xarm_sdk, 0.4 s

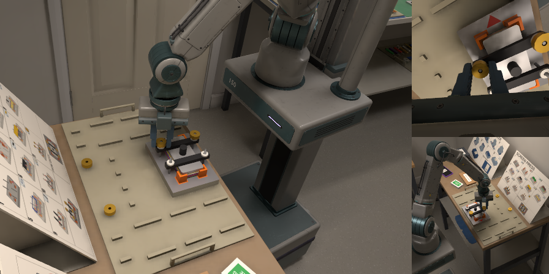R 497 78 79, -1 -1 -100, -89 46 1, 25. Base. Camera 879 689 746, -49 -57 -66, -83 54 14
arm.set_servo_cartesian([496.6, 78.4, 79.1, 179.5, -0.8, -117.2])
arm.set_gripper_position(191)
base.move(0.0, 0.0, 0.0)

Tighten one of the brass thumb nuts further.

arm.set_servo_cartesian([495.7, 78.4, 78.9, 179.4, -0.8, -117.4])
arm.set_gripper_position(306)
base.move(0.1, 0.0, 0.0)
